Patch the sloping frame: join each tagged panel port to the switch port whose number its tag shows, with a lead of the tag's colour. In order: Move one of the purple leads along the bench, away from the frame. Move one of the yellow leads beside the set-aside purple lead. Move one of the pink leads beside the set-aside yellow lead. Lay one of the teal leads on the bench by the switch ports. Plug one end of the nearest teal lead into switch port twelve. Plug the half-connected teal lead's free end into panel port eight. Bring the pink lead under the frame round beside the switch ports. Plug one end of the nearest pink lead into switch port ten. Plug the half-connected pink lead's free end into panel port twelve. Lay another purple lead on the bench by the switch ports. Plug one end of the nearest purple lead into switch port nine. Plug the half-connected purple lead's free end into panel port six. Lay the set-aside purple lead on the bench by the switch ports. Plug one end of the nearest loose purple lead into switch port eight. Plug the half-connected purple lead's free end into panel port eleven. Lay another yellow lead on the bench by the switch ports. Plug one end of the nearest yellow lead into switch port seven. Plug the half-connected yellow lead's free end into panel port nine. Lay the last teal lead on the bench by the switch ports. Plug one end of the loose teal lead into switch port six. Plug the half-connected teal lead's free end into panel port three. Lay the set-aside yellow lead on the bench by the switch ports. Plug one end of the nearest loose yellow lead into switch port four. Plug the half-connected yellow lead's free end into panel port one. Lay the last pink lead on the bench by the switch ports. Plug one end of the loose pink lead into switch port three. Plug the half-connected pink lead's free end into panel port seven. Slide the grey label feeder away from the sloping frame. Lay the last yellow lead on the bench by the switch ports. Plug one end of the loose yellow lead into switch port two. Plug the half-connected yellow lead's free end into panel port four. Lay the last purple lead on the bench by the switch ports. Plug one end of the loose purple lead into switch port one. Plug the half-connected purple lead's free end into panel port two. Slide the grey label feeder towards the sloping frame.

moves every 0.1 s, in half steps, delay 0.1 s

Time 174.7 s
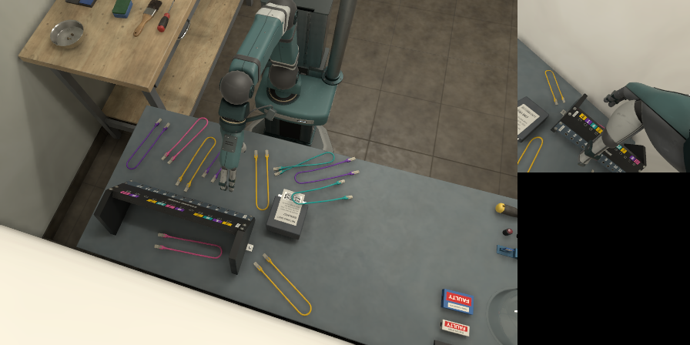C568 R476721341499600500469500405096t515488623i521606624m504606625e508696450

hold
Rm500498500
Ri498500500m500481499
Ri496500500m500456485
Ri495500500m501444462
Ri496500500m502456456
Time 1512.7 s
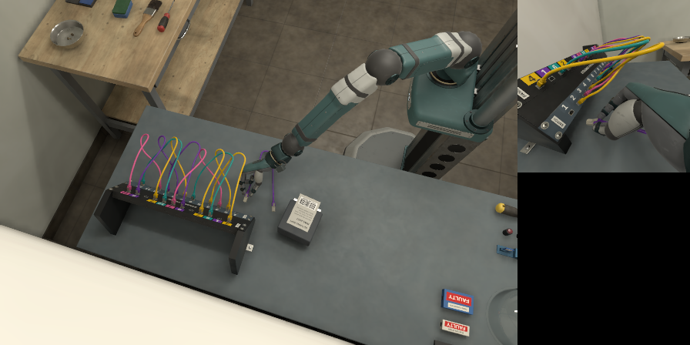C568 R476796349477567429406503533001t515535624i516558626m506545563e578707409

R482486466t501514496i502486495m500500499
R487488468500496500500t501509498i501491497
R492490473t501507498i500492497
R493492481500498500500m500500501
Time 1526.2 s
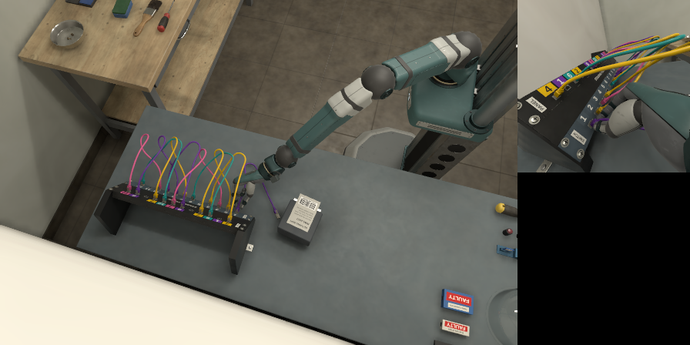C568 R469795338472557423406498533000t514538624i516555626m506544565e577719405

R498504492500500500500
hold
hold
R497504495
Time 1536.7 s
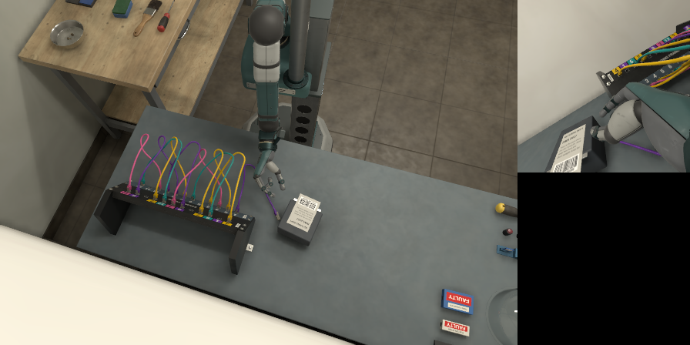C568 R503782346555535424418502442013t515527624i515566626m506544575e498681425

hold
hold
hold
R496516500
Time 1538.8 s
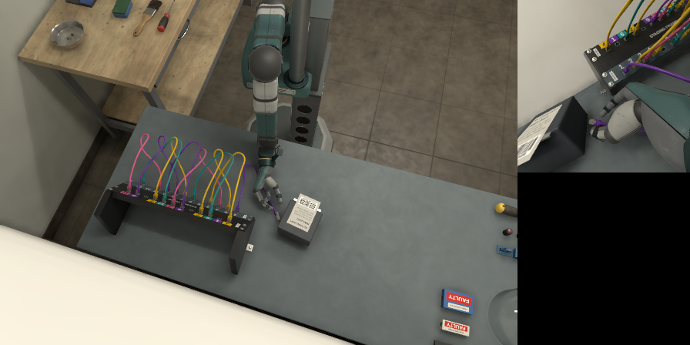C568 R501806341553535423418501443013t515527624i515566626m506544575e497703412

R502514471
R501518479500500500500
R499518489
R500516496
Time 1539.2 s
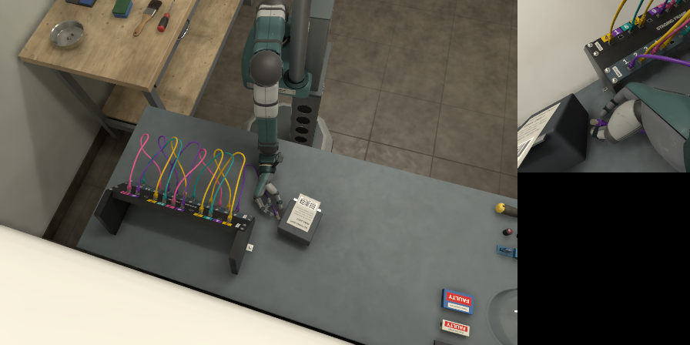C568 R501808336554535423418502443013t515527624i515566626m506544575e497706411

hold
hold
R499502503
hold
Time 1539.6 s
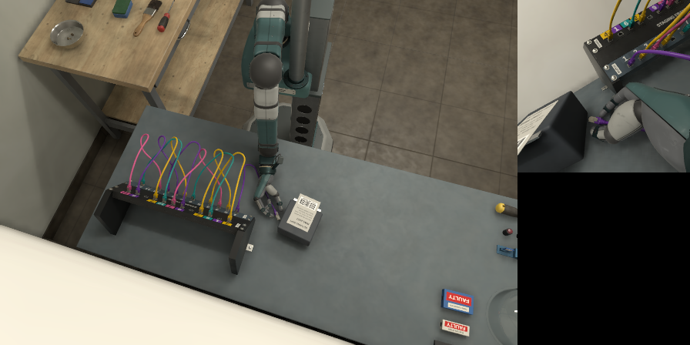C568 R501810336554535423418501443013t515527624i515566626m506544575e497708410

hold
Rt500505500i500494500
hold
Rt500505500
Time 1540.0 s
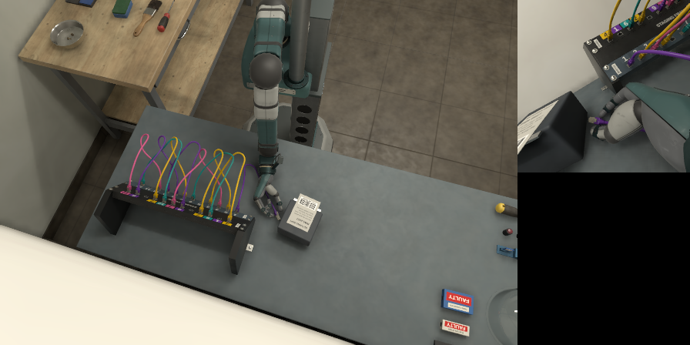C568 R501810336554535423418501443010t516529625i516564626m506544575e497708410

Rt499505500i500493500
Rt499505500i500493500
Rt500504499i501494498m500500499
Rt500513496i502486495m500500497
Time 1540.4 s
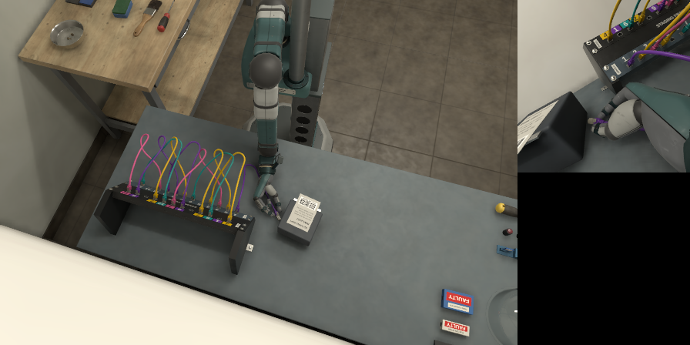C568 R501810336554535423418501443004t515533625i515560627m506544575e497708410

Rt501519494i503481493
Rt501520494i503481494m500500497
Rm501500497
Ri503482493m501500497
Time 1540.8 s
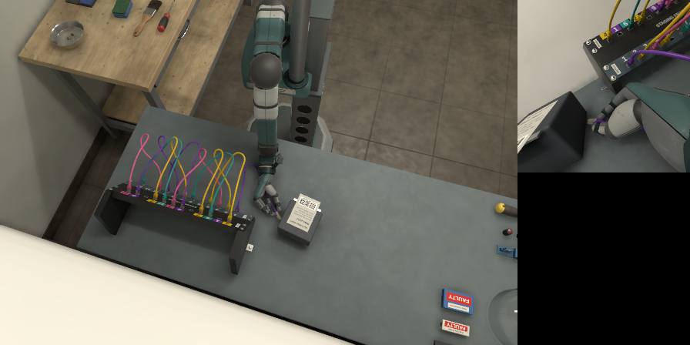C568 R501810336554535423418501443001t516534625i516557626m506544572e497708410

Rm500500497
Rm500500497
hold
Rm500500497
hold
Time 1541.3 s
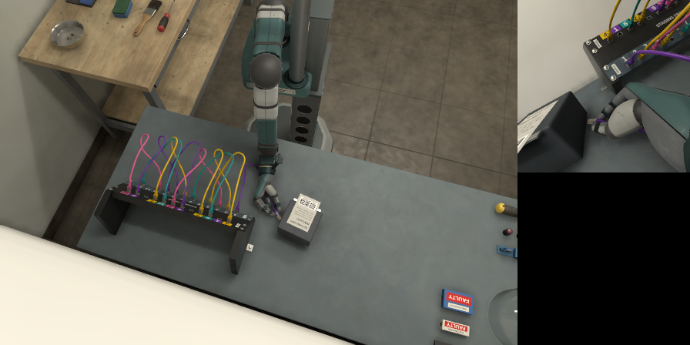C568 R501810336554535423418501443002t516534625i516557626m506545569e497708410

hold
R499494503m500500497
R496486506
R492472511503502501500t500517495i503484494m500500497
R488458512t500512496i502488496m500500497
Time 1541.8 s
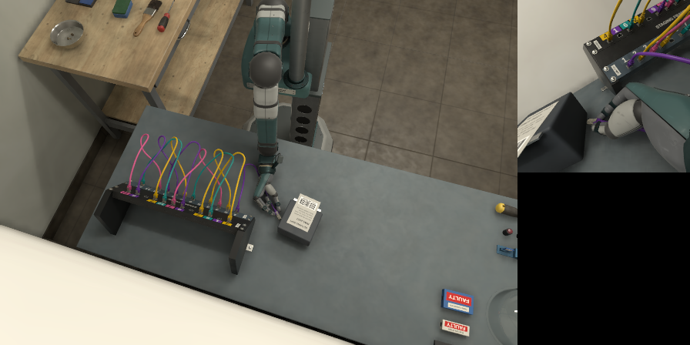C568 R501809336554535423418502443002t516534625i516557626m506545565e497707411

R484442512506502504500t500510497i502490497m500500498
R478430510509502505500
R477420508510502506500
R478416506507502506500m500500501
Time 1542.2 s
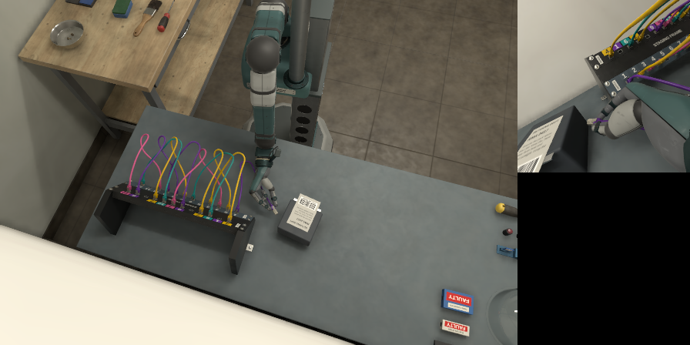C568 R497798339552540424417502445002t516534625i516558626m506545563e495694416

R483418501504502505500
R486424498504502503500
R489440496
R492456497503500501500
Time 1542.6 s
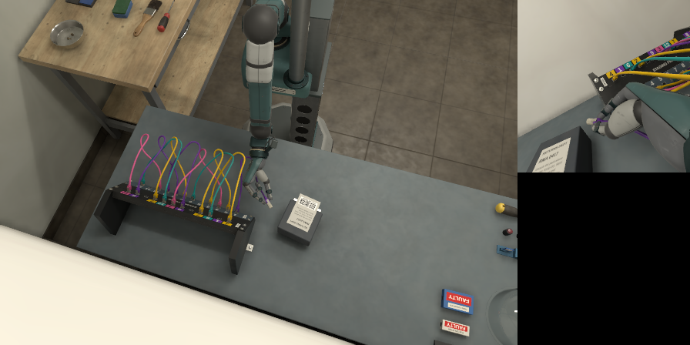C568 R493782339549544425416502446002t516535625i516558627m506545564e494679427

R496476500
R498492501
R500500500500500500500
hold
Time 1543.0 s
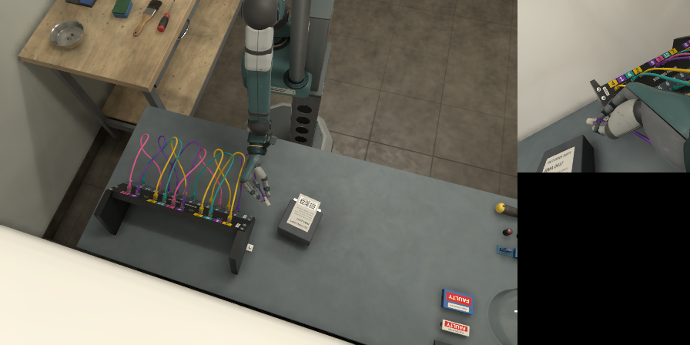C568 R492776339549545425416502446002t516535625i516558627m506545564e495674431

hold
hold
B496500497
B484500488
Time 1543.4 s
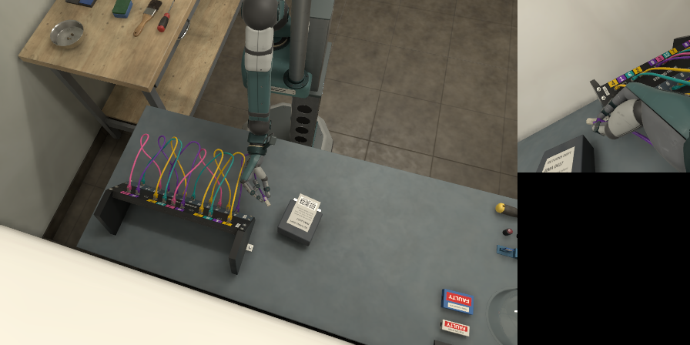C568 R492776339549545425416502446002t516535625i516558627m506545564e495674431

B469501476
R504500500 B462501466
B467501468
B481501480
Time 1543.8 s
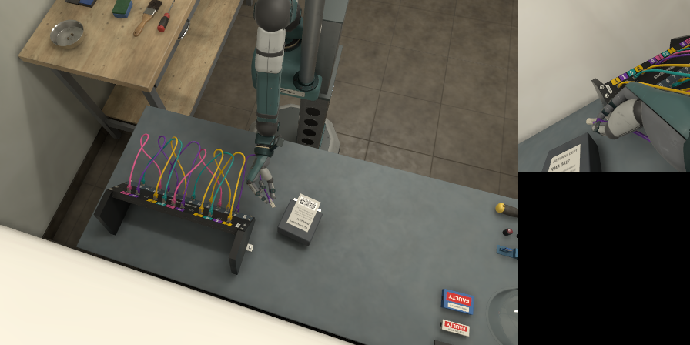C568 R496776338545546423414502450002t516535625i516558627m506545564e502674429

B489501490
R498498501 B484501499
B470501501
B456501500
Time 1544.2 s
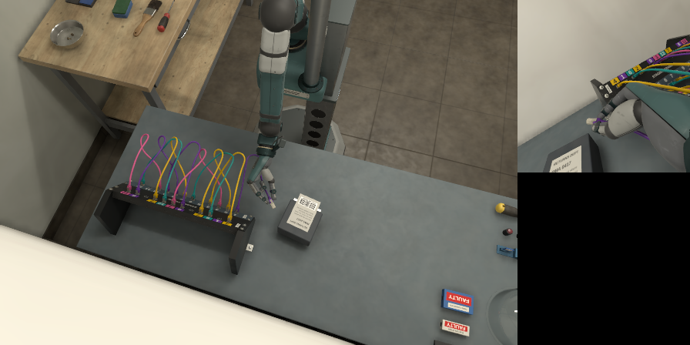C568 R497776337543545422412502453002t516535625i516558627m506545564e507674428

B445501499
B439501499
B436501500
B437501501
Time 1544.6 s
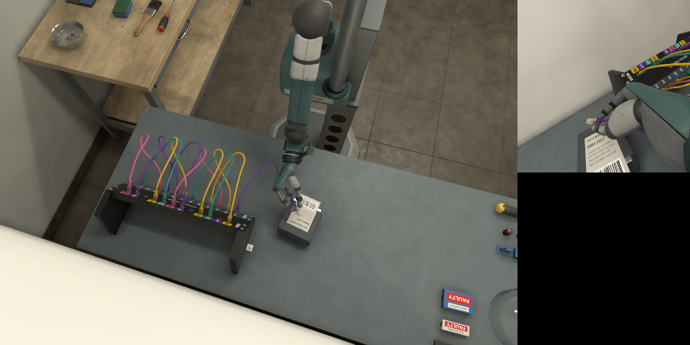C568 R521776329543545422412502453002t516535625i516558627m506545564e527674422

R498500501 B440501501
B448501501
B459500502
B473500502
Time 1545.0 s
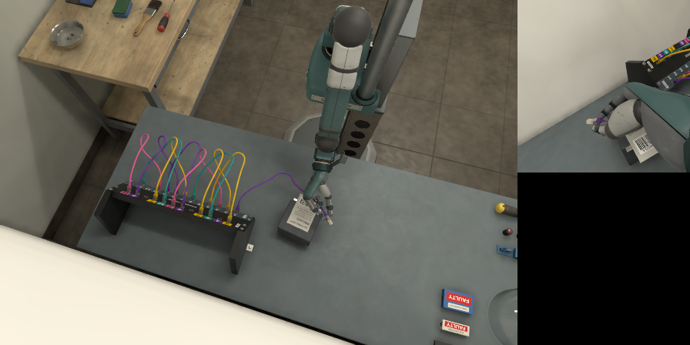C568 R543776322542546422412502453002t516535625i516558627m506545564e551674415

B487500501
hold
hold
hold
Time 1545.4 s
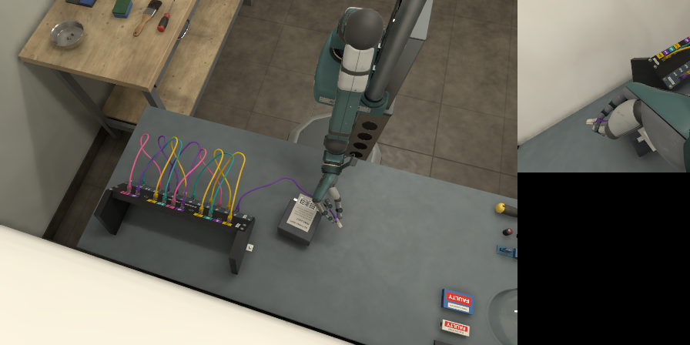C568 R548776321543546422412502453002t516535625i516558627m506545564e558674412

hold
hold
hold
R487498506500502500500
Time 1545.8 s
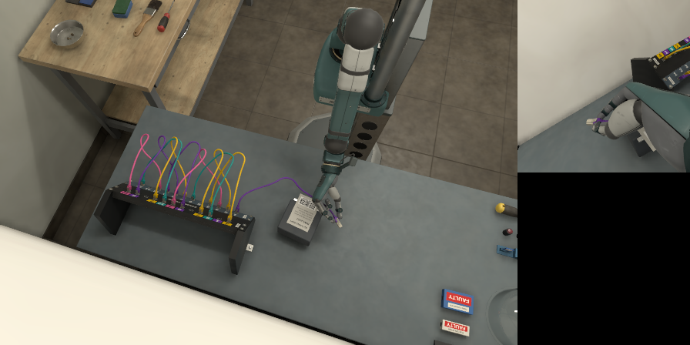C568 R548776321543545422412502453002t516535625i516558627m506545564e558674412

R470498512500506500500
R449498519500510500500
R436498524500514500500
R424496527500516500500
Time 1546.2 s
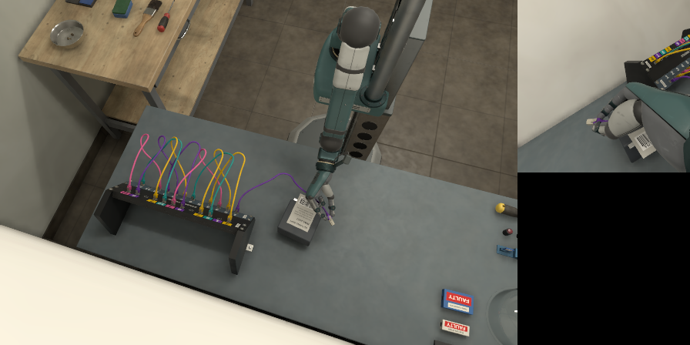C568 R541776323539546420410502457002t516535625i516558627m506545564e556674413

R419496529500518500500
R415496531500518500500
R415496531500518500500
R413496530500518500500
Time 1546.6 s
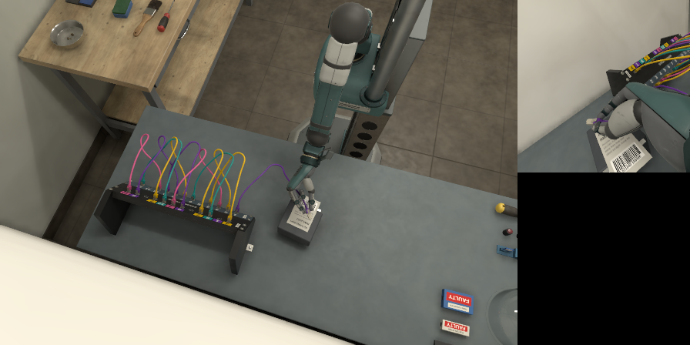C568 R524775329529545416405502468002t516535625i516558627m506545564e550673416

R413496530501518502500
R413496532501518502500
R415496531500518500500
R421496529500516500500
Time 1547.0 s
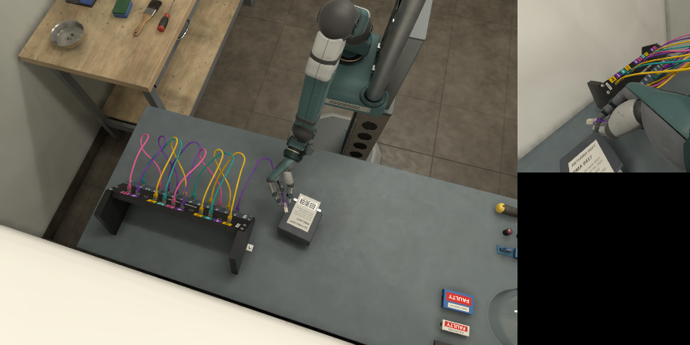C568 R506774335518546413402502480002t516535625i516558627m506545564e543673419

R429496527500514500500
R444496522500512500500
R461498516500508500500
R477500508
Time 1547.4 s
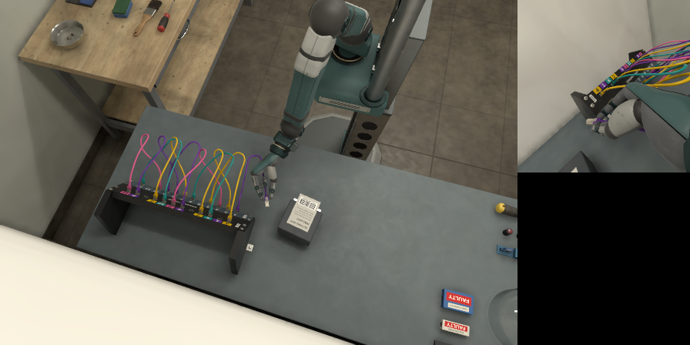C568 R493774339511545411401502489002t516535625i516558627m506545564e538673422

hold
hold
hold
B497500500
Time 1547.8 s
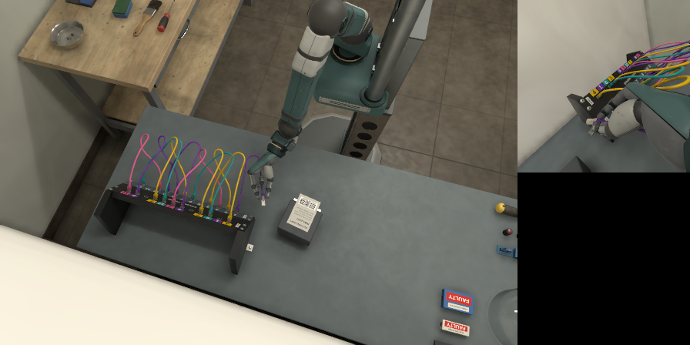C568 R491774339509546411400502490002t516535625i516558627m506545564e537673422

B488500500
B474500500
B460500499
B449500499
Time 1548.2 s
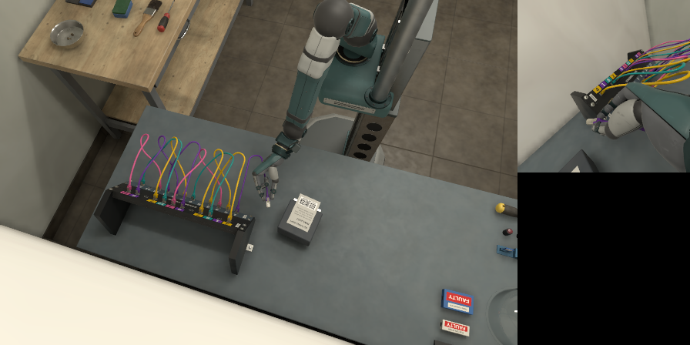C568 R497774338510545411400502490002t516535625i516558627m506545564e541673421

B441500499
B437500499
B435500499
B437500499
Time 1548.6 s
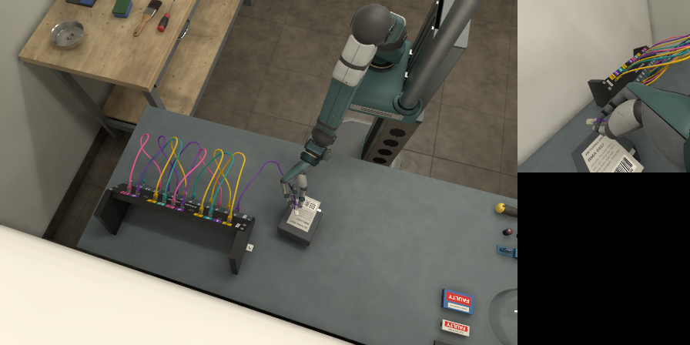C568 R521774330509545411400502491002t516535625i516558627m506545564e563673414

B442500500
B451500500
B461500500
B474500499
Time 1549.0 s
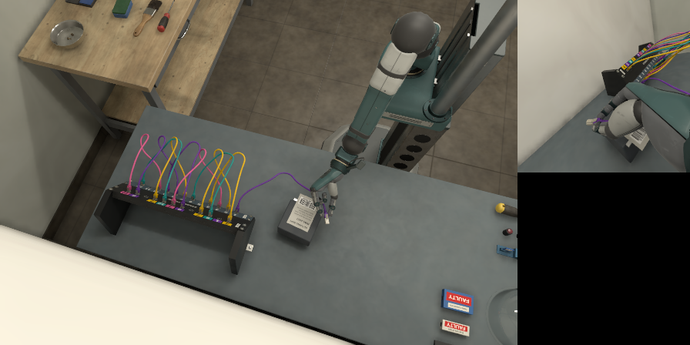C568 R543774323509546411400502491002t516535625i516558627m506545564e586673407

hold
Rt502509497
hold
hold
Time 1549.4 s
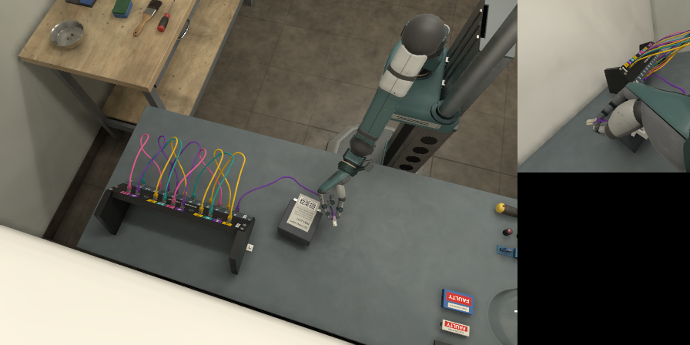C568 R546774322509545411400502491002t516535625i516558627m506545564e593673405

Rt500509498
hold
hold
R487494506500502500500
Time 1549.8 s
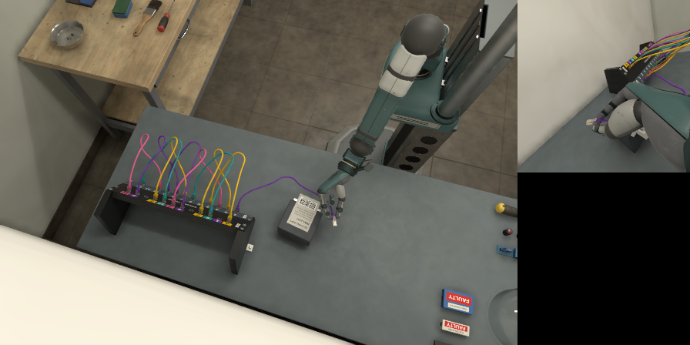C568 R546774322509545411400502491002t516535625i516558627m506545564e593673405

R474488515500506500500
R454480524498510501500
R438474533497514499500
R428468539497516499500
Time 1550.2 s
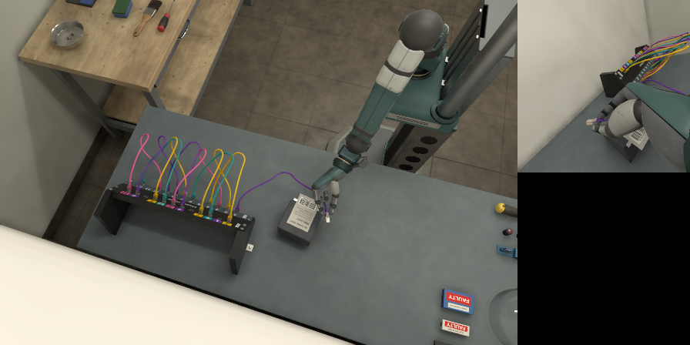C568 R540771325505545411400502496002t516535625i516558627m506545564e591672407

R420464542496518502500
R417464544496518502500
R412466544498518501500
R413466541498518501500
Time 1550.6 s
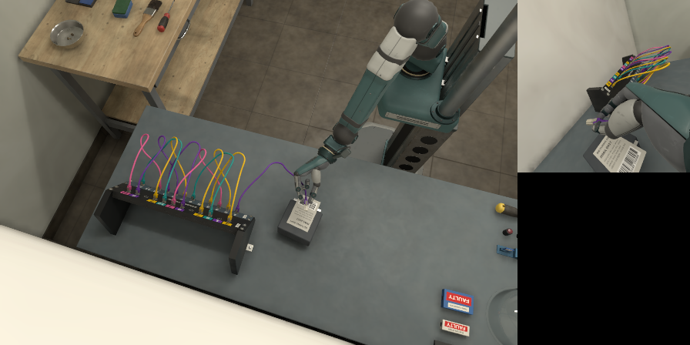C568 R525764332495543410400502506002t516535625i516558627m506545564e588670413

R413468541496516502500
R411472537496516502500
R409480532497516499500
R406484526497514499500t500510497i501488496
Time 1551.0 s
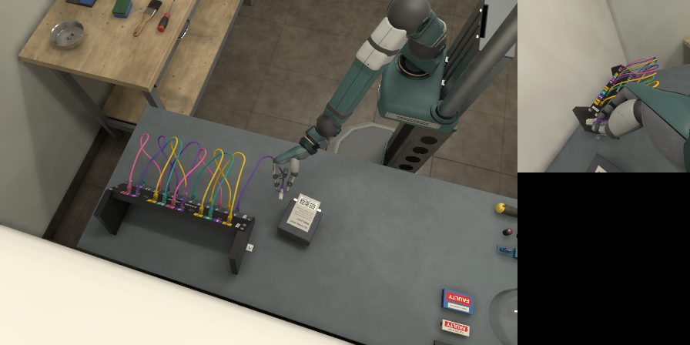C568 R505757340483541410402502519002t516535625i516558627m506545564e585669418

R406488522496514502500
R407492519496512502500t501512496i502486495m500500499
R408494517498510501500t501514496i503485495
R410496507504508498500t501515495i503483494
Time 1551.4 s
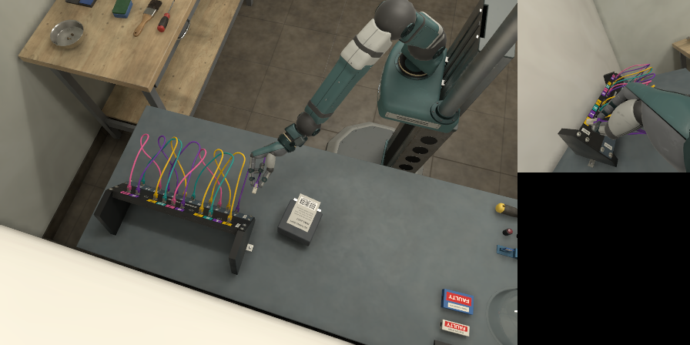C568 R485755344475539411404502528002t516535625i516558626m506545563e578673419

R413500494510506493500t501517494i503482493
R424506474518500487500t501518494i503480493
R433508461525496482500i503480492
R444510451527492478500
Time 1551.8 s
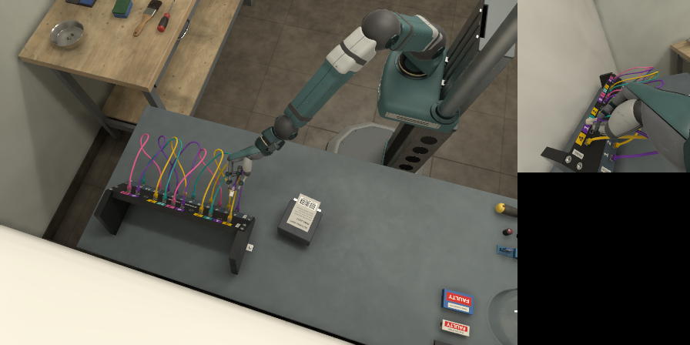C568 R469756340477548416405506530001t516536625i517558627m506545563e571681417

R449512449529492477500
R461524459526492479500
R473536471519494484500
R485540487512496492500
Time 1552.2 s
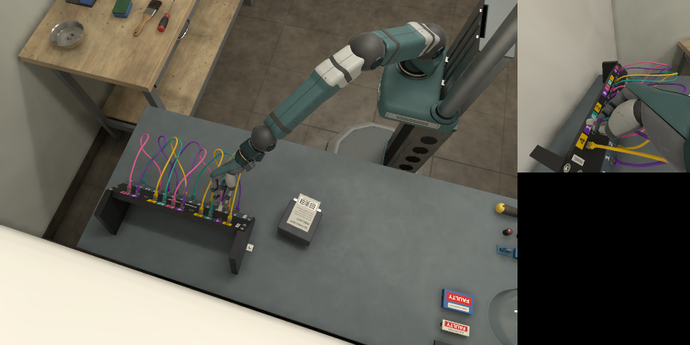C568 R460761331490566425405515526001t515535625i516558626m506545563e564694412

R495538498
R501536506t501513496i503486495
R503536507t501509498i502490497
R501532506t500509497
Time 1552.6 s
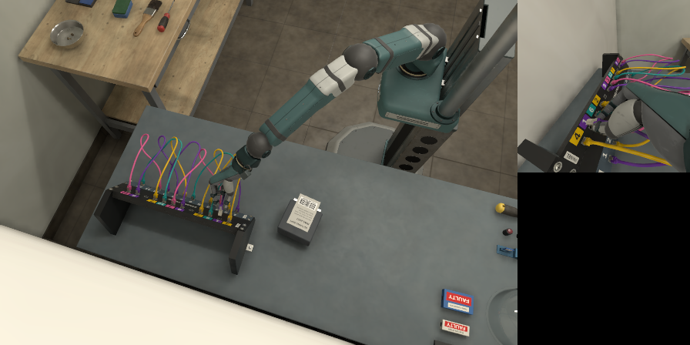C568 R459769330492569428405516525001t515535625i516558626m506545563e561702410

R501528506
R502518504i501489496m500500501
hold
hold
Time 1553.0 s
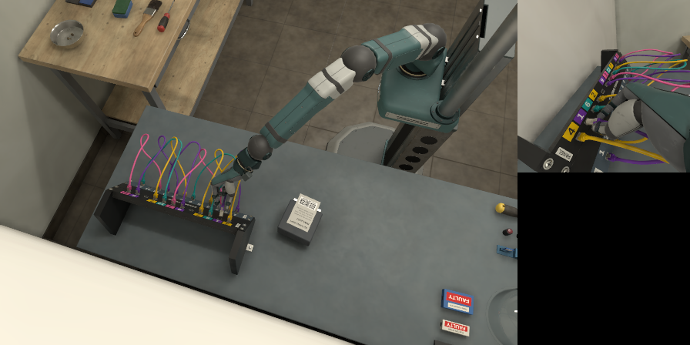C568 R459774331492569428405516526002t515535625i516558626m506545563e560703410

hold
R498504501498502496500
R497508499497504495500
R497510499
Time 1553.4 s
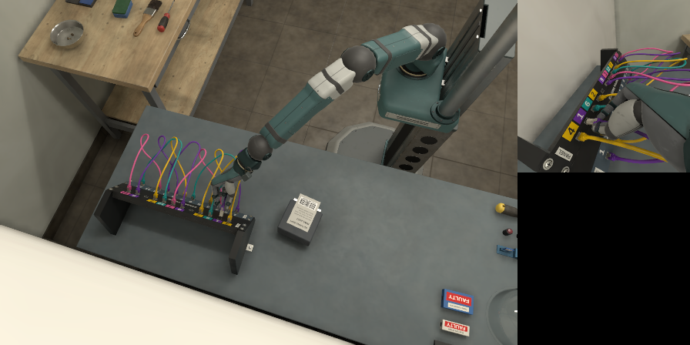C568 R459775331492568427405517527002t515535625i516558626m506545564e560704410

R497508499
R499506498
hold
hold
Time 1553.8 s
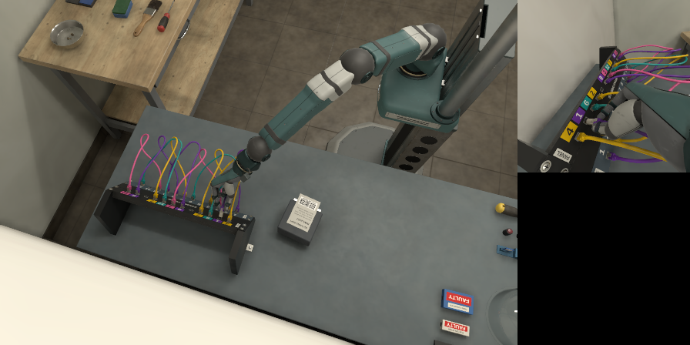C568 R458776331492568427406518527002t515535625i516558626m506545564e559705409

hold
R498500496
R497500495500498500500
R497502495
R499504494t501512497i502487496
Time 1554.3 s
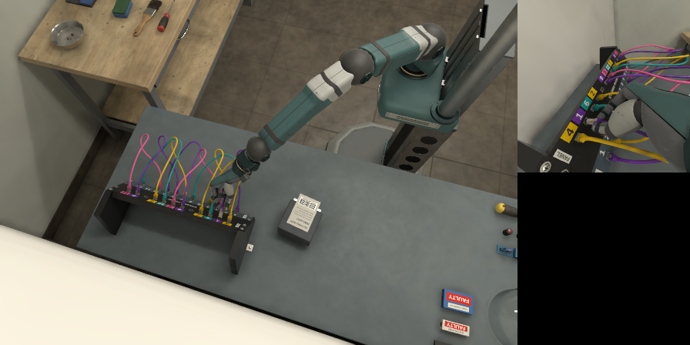C568 R458776331492568427405518527002t515535625i516558626m506545564e559706409

Rt501513496i503486495m500500499
Rt501515496i503484495
R500500496t501516495i503482494
Rt501518494i502481493
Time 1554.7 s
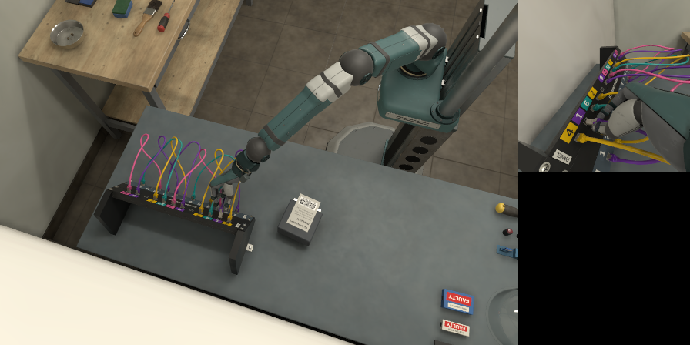C568 R458776331492568427405518527001t515535625i517558627m507545563e559707409

Ri503480492
Rt501519493
hold
R502500495498502496500
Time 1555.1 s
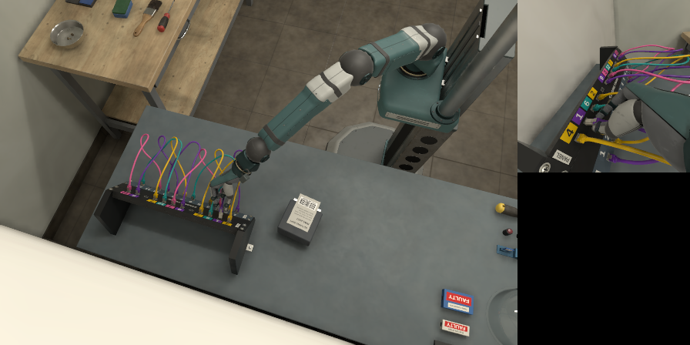C568 R458776331492568427405518527001t515535625i519557627m507545563e559707409

R501498493498504492500
R501500493498504492500
hold
hold
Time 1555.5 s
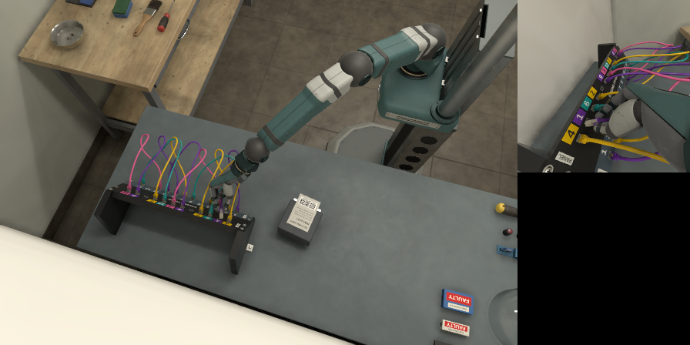C568 R458776330493568427407522529000t512536624i520557627m507545563e559708409

hold
hold
R502498495504496500500
R502494495506494499500
R501492493508494498500
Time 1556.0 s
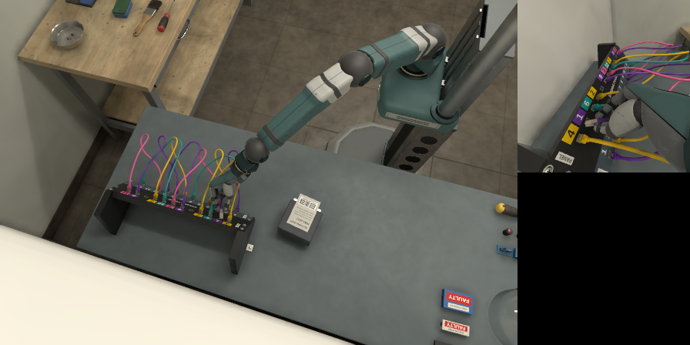C568 R458776330494569428407522529000t512536624i520557627m507545563e559708409

R501490493510492498500
R502490495510492498500
R502490495508492498500
R502492495506494499500
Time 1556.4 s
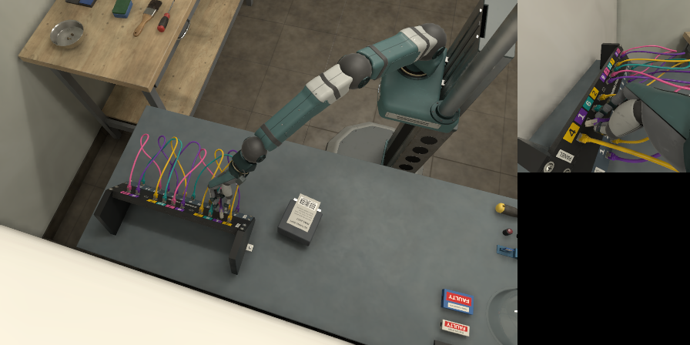C568 R458774330498573432406522526000t512536624i520557627m507545563e558710408

Rt504513496i498485494
R502500499t503509498i497489496
Ri498489496
hold
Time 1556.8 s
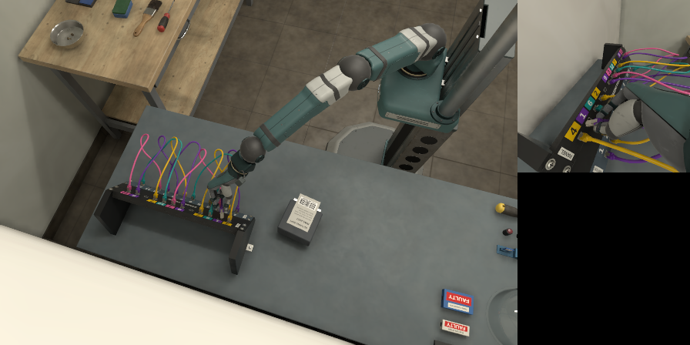C568 R458774330500575434405521524001t513536625i517558627m507545563e558711408

Rm500500501
hold
R502498499498500501500
R510494498494504501500
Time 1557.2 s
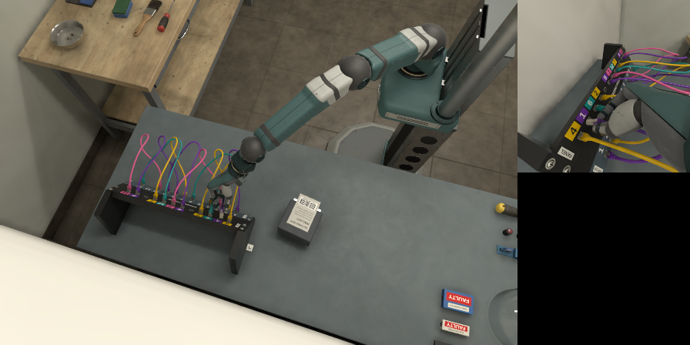C568 R458774330500575434405521524002t514535625i516558626m507545563e558711408

R518490496489508501500
R522488499484510499500
R518492500483514497500
R511498504481518493500
